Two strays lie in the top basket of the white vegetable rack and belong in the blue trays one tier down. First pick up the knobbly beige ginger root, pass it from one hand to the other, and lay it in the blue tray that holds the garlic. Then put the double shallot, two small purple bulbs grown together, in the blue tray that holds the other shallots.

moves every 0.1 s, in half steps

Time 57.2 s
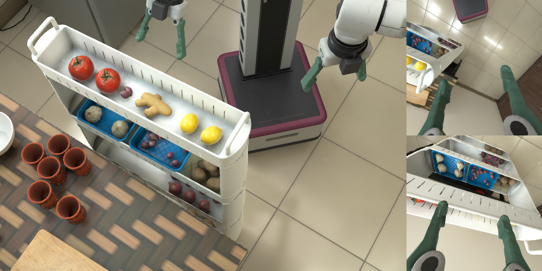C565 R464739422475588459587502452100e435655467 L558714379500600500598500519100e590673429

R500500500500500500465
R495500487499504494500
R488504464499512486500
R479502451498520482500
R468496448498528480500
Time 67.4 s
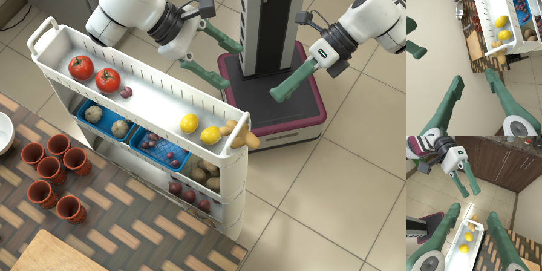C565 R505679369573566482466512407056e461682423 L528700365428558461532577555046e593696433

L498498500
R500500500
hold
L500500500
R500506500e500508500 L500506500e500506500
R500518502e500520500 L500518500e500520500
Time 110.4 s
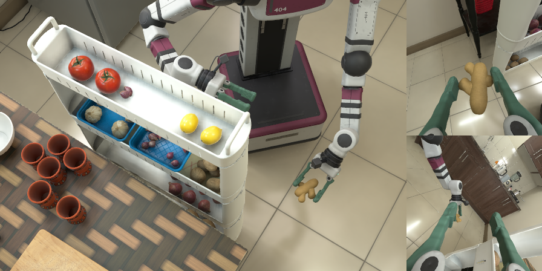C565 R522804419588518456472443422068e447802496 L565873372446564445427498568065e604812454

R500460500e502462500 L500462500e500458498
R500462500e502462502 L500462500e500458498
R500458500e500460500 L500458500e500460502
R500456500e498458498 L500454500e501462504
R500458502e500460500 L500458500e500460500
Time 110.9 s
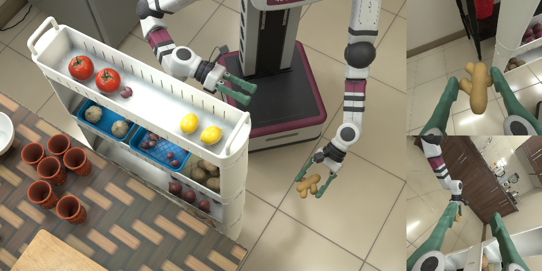C565 R522793419588518456472443422068e447791496 L565862372446564445427498568065e604800455

R502458502e500460500 L500460502e500460500
R500458500e500460500 L500458500e500460500
R500458500e500460500 L500458500e500460500
R500460500e500460500 L500460500e500458500
R500462500e502462502 L500460500e500458498
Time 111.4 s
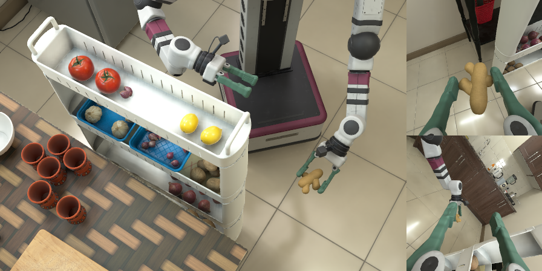C565 R522781419588518456472444422068e447780496 L565851372446564445427498568065e604789454

R500460500e502462502 L500458500e500458500
R500460500e500460502 L500458500e500458498
R500458502e500458500 L500458502e500458500
R500456500e500456500 L500456500e500458500
R500456500e500458500 L500458500e500458500
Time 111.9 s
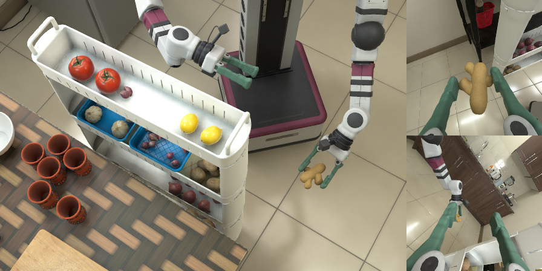C565 R522771419588518456472443422068e447768497 L565840372446564445427498568065e604777454

R500460500e500460500 L500460500e500458498
R500464500e504464501 L500462500e499456496
R500468500e509468504 L500468500e496450489
R500474502e509474504 L500474500e495454487
R500482502e505482503 L500482500e496470493
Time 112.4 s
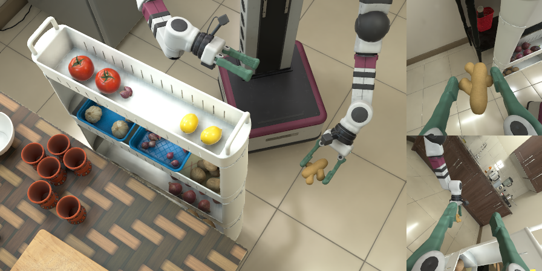C565 R522762419588518456472444422068e449759497 L565831372446564445427498568065e603765453

R500488500e500488500 L500488500e500486498
Le500496500
hold
hold
hold
R501508494489500496497 L506488507510504506500
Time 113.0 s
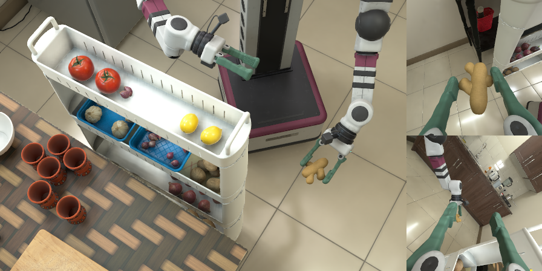C565 R522761419588517455472443423068e449757497 L565829372446564446427496569065e603763452

R504518489476502493500 L513478514521508510500
R509524486470502492500 L517474523529510512500
R511526483465504491500 L519470531535508511500
R512528481465504491500 L510460535537506510500
R512530481465504491500 L496448538537506512500
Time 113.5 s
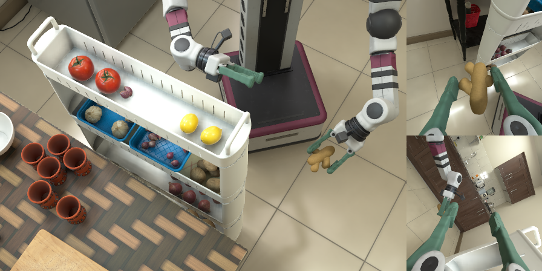C565 R524768414587495451464425444065e467772500 L569821379436570469433469568065e610764453

R514530481465506491500 L480440539537508512500
R518530480465508491500 L470434541539508510500
R520530479465508491500 L466432542540506506500
R522532479465508491500 L465432544539504502500
R524532480465508491500 L469430546539504502500
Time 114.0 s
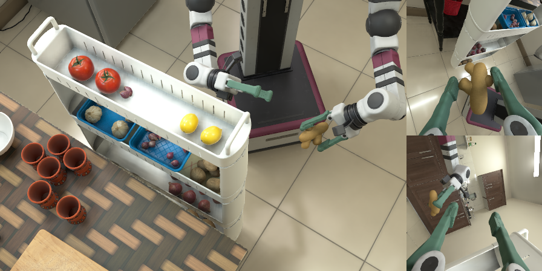C565 R530777408581469451452416475065e486780495 L561803391431572497438444554065e610762452

R527530484466508493500 L475428544540504504500
R532530489464508495500 L481428545540504504500
R536532494465508497500 L487428544540506504500
R535534499465506499500 L493432542535506503500
R531536501464504502500 L496442538529506502500
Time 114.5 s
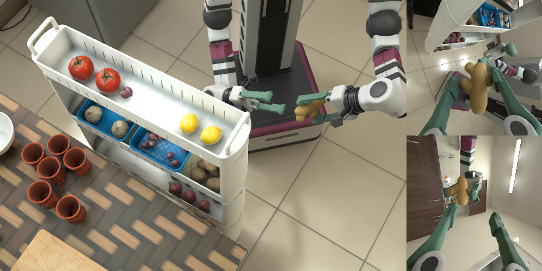C565 R539786407576449460447415507065e499783482 L557785402430568523441427534065e608758447

R525532501464506502500 L497466523519506502500
R520526500465510501500
R516518501471512500500 L500496502
R512510499477512499500
R506504501486506501500
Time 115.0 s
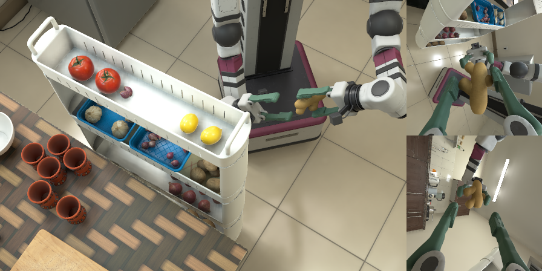C565 R543791407572438468448422535065e506780465 L557782404430566528442425531065e608757446

hold
hold
R500502500500500500500
hold
R509492496500500500497
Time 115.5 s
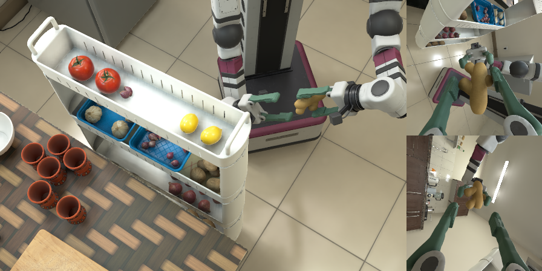C565 R543791407572438469449422536065e506780463 L557782404430566528442425531065e608757446

R526480488498500500500
R538472486496500501500
R538472486
R530476487
R522482489500500500500
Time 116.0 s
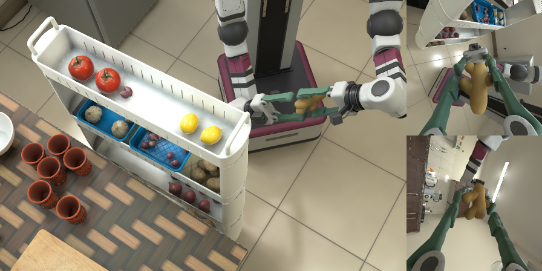C565 R552784403573438470449423538062e510780465 L557782404430565528442425531065e608757446

R513488493
hold
R500498500
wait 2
R500500502500500500489
hold
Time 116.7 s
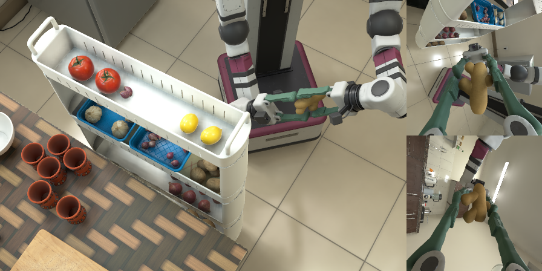C565 R553783403573438470449423538062e511780466 L557782404430566528442425531065e608757446

hold
hold
hold
hold
R502498500
R504498499
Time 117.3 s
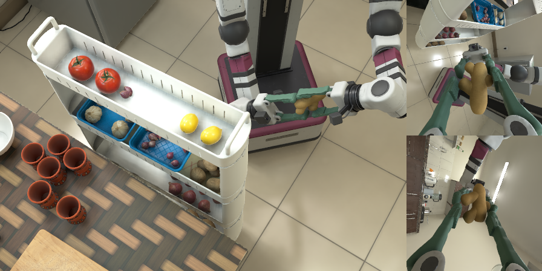C565 R553783403573438470449423538051e511780466 L557782404430566528442425531065e608757446

R504498499500500500460
R502498500500500500460
R500498500500500500460
hold
R500500500500500500460
